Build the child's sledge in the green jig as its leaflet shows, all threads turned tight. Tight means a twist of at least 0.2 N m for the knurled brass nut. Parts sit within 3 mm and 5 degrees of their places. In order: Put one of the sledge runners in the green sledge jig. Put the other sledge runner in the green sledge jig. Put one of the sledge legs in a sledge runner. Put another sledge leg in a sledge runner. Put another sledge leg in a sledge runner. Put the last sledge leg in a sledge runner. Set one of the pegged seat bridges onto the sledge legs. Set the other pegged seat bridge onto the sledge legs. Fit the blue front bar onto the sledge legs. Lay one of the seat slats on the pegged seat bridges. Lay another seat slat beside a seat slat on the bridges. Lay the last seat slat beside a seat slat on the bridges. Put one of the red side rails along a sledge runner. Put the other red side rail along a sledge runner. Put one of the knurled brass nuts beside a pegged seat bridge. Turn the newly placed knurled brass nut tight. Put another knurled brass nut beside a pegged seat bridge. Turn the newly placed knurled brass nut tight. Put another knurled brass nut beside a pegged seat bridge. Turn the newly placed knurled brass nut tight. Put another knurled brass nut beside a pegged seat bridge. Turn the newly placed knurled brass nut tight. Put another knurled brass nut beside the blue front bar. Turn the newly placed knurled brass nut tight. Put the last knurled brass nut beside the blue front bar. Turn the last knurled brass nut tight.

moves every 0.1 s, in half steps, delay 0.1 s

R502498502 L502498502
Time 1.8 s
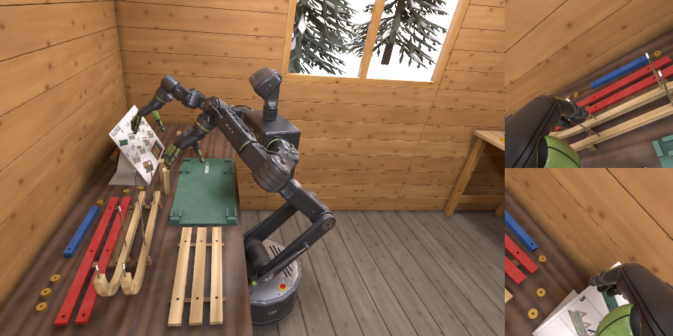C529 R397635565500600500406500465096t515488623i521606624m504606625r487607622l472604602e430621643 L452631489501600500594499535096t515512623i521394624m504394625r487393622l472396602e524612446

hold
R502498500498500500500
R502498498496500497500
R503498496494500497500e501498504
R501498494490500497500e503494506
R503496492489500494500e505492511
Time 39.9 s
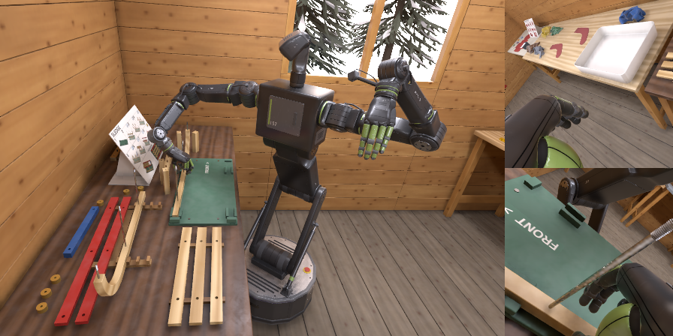C529 R429689575501600498599499511030t516525624i524570625m507569625r490540566l479539560e432609630 L588587449500600500541500591096t515512623i521394624m504394625r487393622l472396602e654589487

R502394502502500500500
R502390502
R500390500
R500390498
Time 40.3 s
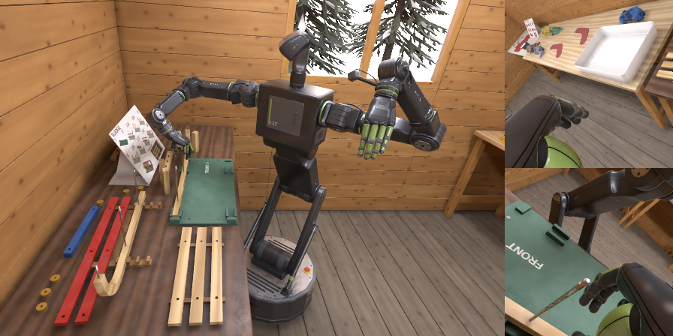C529 R430667575500600499599500511030t516525624i524570625m507569625r490540566l479539560e433603635 L588587449500600500541500591096t515512623i521394624m504394625r487393622l472396602e654589487

R502396500502500500500
R502404500
R502416500
R500438500
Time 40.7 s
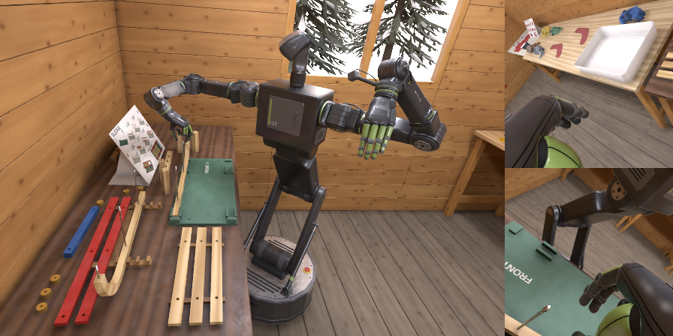C529 R430645575500600499599500511030t516525624i524570625m507569625r490540566l479539560e434600636 L588587449500600500541500591096t515512623i521394624m504394625r487393622l472396602e654589487

R500458500
R502478500
R502492500
hold
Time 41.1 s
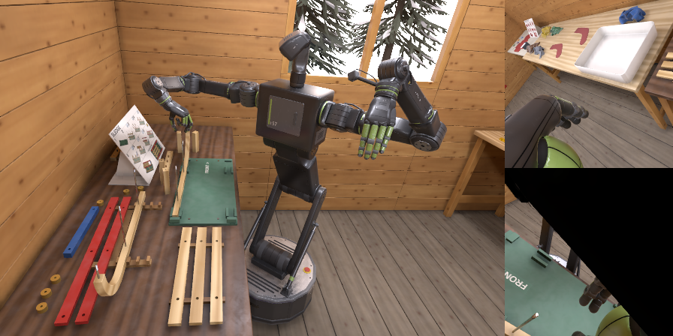C529 R430635575500600500599500511030t516525624i524570625m507569625r490540566l479539560e433599635 L588587449500600500541500591096t515512623i521394624m504394625r487393622l472396602e654589487

hold
B502502497
B507510488
B515520475
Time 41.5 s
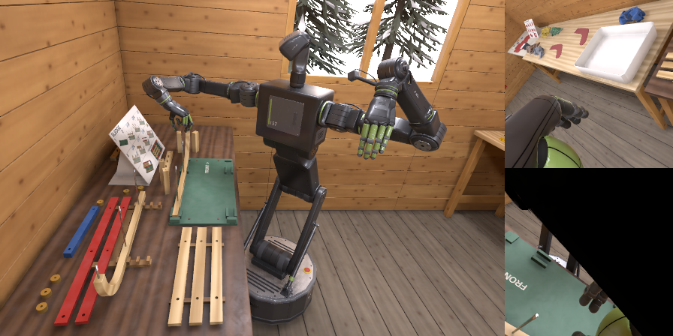C529 R430635575500600499599500510030t516525624i524570625m507569625r490540566l479539560e433599635 L588586449500600500541500591096t515512623i521394624m504394625r487393622l472396602e653589486

B524530462
B532538451
B537544443
B540547438
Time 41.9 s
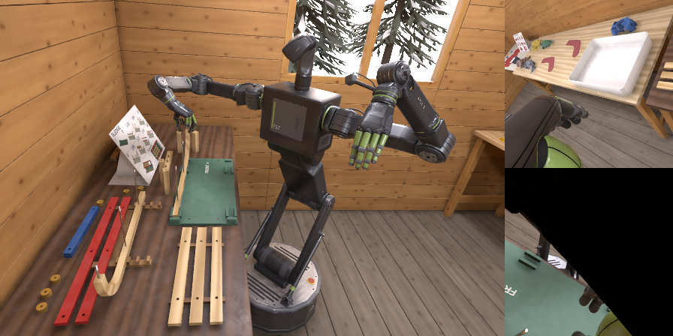C529 R435635574500600499600500498030t516525624i524570625m507569625r490540566l479539560e443599633 L577587429499600500552500585096t515512623i521394624m504394625r487393622l472396602e648589463

R497500503 B541549436
B540547437
B538544441
B533539448
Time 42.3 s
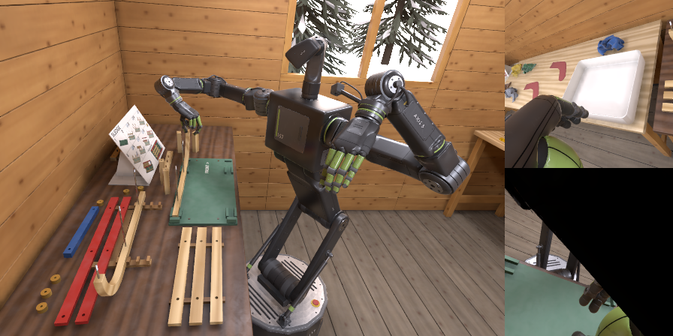C529 R442635570500600500598500480030t516525624i524570625m507569625r490540566l479539560e462599627 L554587401500600500567500574096t515512623i521394624m504394625r487393622l472396602e630589421

B526533458
B519524470
B511513483
hold
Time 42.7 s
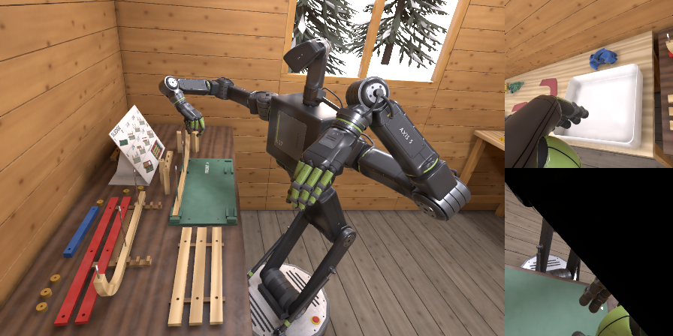C529 R446635566500600500595500469030t516525624i524570625m507569625r490540566l479539560e474599621 L538587386500600501575500566096t515512623i521394624m504394625r487393622l472396602e614589395

hold
hold
hold
hold
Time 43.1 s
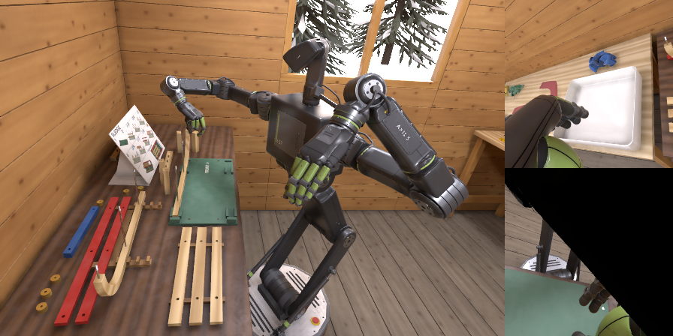C529 R446635569500600499595500468030t516525624i524570625m507569625r490540566l479539560e475599621 L538586388500600500575501566096t515512623i521394624m504394625r487393622l472396602e612589394

hold
hold
hold
hold
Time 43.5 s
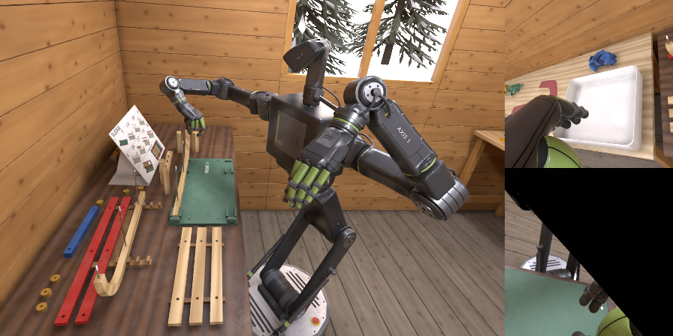C529 R446635567500600500595500468030t516525624i524570625m507569625r490540566l479539560e474599621 L537587387500600500575500566096t515512623i521394624m504394625r487393622l472396602e612589394

hold
E507499
E528496
E560493
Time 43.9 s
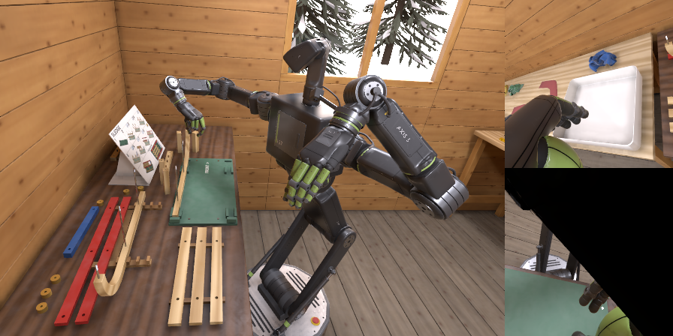C529 R446635568500600500595500468030t516525624i524570625m507569625r490540566l479539560e475599621 L537587387500600500575500566096t515512623i521394624m504394625r487393622l472396602e612589394

E594489
E619486
E631484
E625485
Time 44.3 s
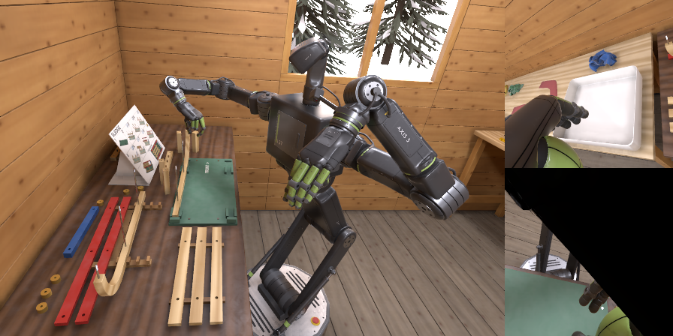C529 R446635568500600500595500468030t516525624i524570625m507569625r490540566l479539560e475599621 L537587387500600500575500566096t515512623i521394624m504394625r487393622l472396602e612589394

E603488
E569492
hold
hold
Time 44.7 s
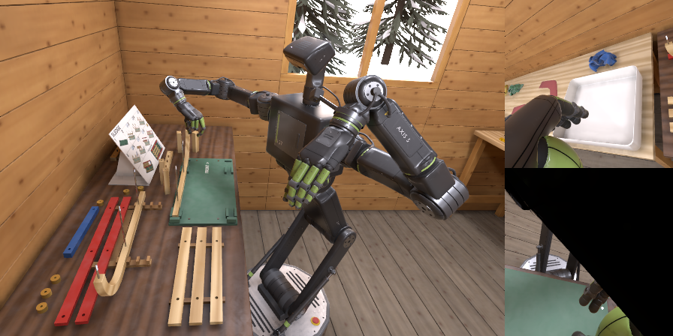C529 R446635568500600500595500468030t516525624i524570625m507569625r490540566l479539560e475599621 L537587387500600500575500566096t515512623i521394624m504394625r487393622l472396602e612589394

hold
hold
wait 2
R496502483500512500500t499499500i500501500m500501500
R487508465500526500500
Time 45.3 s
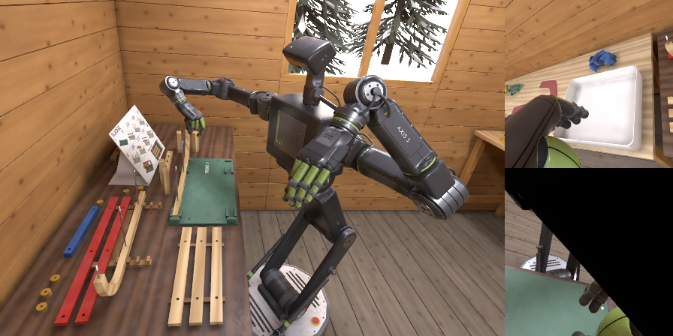C529 R446635568500600500595500468030t516525624i524570625m507569625r490540566l479539560e475599621 L537587387500600500575500566096t515512623i521394624m504394625r487393622l472396602e612589394

R478516445500542500500
R470520427500554500500t500499500
R466522415499562502500
R462524407499568502500
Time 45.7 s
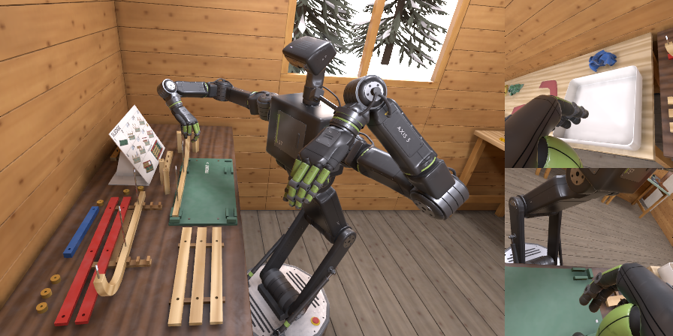C529 R441638556501600500582500443032t515524624i524571625m507570625r490540566l479539560e471601618 L537587387500600500575500566096t515512623i521394624m504394625r487393622l472396602e612589394

R463526405499570502500
R464524408499570502500
R469520422499560502500
R475516435499548502500
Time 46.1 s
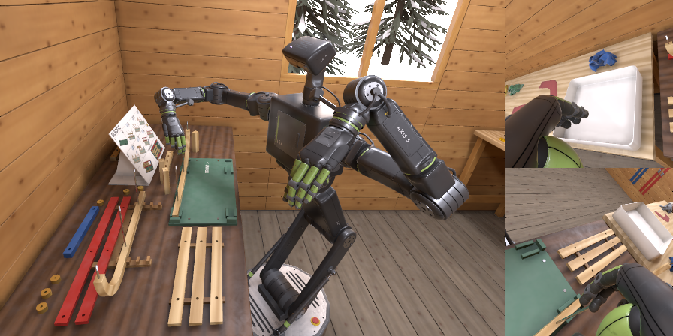C529 R433644536501600501544500410032t515523624i524571625m507570625r490540566l479539560e467604613 L537587387500600500575500566096t515512623i521394624m504394625r487393622l472396602e612589394

R477516440499544502500
R476516438499546504500e485502482
R472520427499556504500
R465522417499564502500
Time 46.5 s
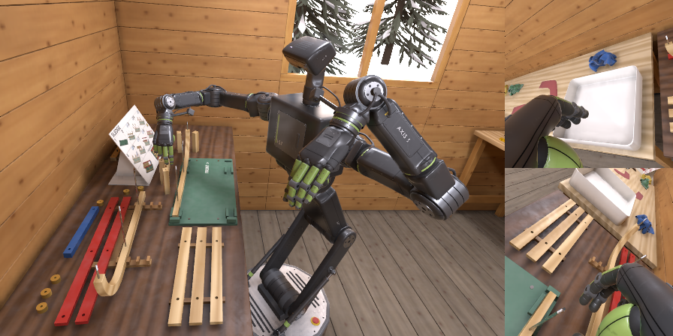C529 R428648523500600501511500401032t515523624i524571625m507570625r490540566l479539560e463605608 L537587387500600500575500566096t515512623i521394624m504394625r487393622l472396602e613589394

R467522417499562502500
R470518425499556502500
R475514435499548504500
R479512443499542504500
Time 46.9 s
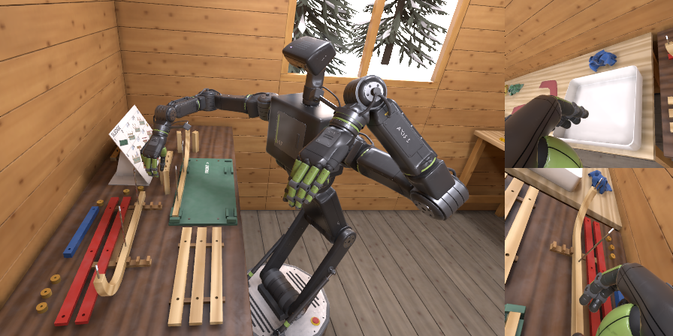C529 R421653505501600501467501406032t515523624i524571625m507570625r490540566l479539560e457608598 L537587387500600500575500566096t515512623i521394624m504394625r487393622l472396602e612589394

R474516437499550502500
R468522424499558502500
R466522415499562502500e473516396
R465522417501562503500e478512387
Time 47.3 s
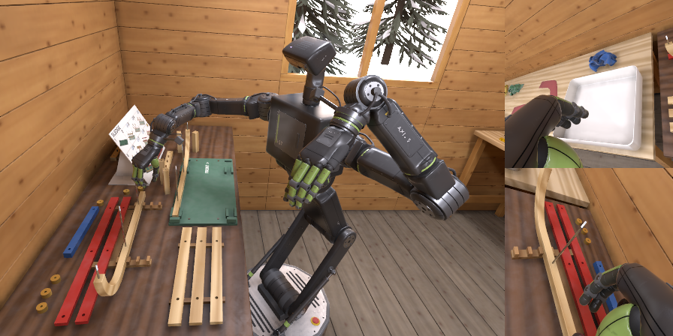C529 R415657491501600500435500424032t515523624i524571625m507570625r490540566l479539560e452611584 L538587387500600500575500566096t515512623i521394624m504394625r487393622l472396602e613589394

R471516429501554503500e487510397
R477516442501544503500e496510409
R477520447499544502500e501512404
R476532444499546502500e509514397
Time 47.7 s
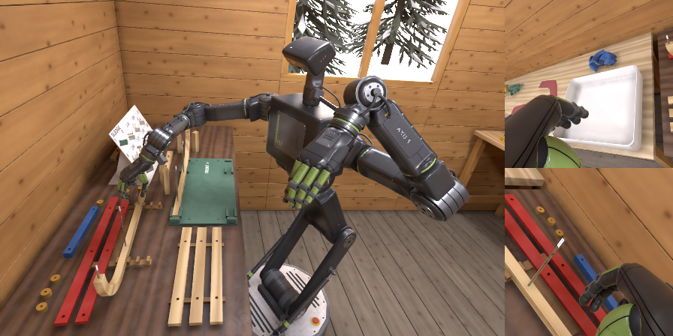C529 R408661475501600500411501455032t515523624i524571625m507570625r490540566l479539560e448613562 L538587386500600500575500566096t515512623i521394624m504394625r487393622l472396602e613589394

R478550449501540503500
R483564460501530503500
R491574479499518502500
R498574495
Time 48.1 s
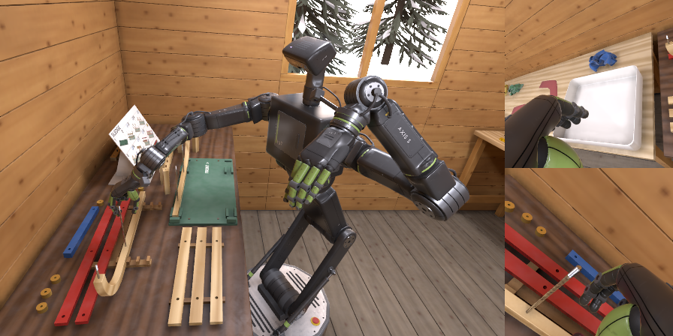C529 R404672464500600500402500482032t515523624i524571625m507570625r490540566l479539560e452618543 L538587387500600500575500566096t515512623i521394624m504394625r487393622l472396602e613589394

R500560504
R502540505
R500520504
R501506503
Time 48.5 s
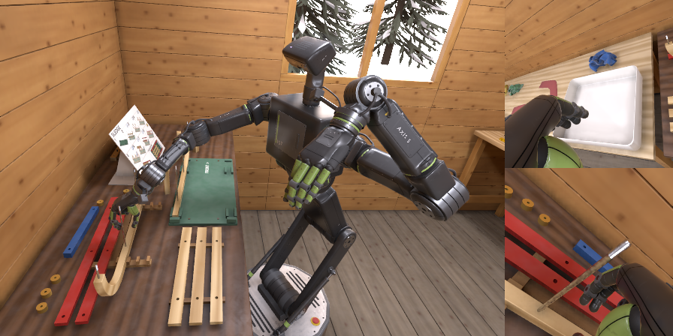C529 R403684463500600500401500485032t515523624i524571625m507570625r490540566l479539560e455624539 L538587387500600500575500566096t515512623i521394624m504394625r487393622l472396602e613589394

hold
hold
hold
hold
R500498504
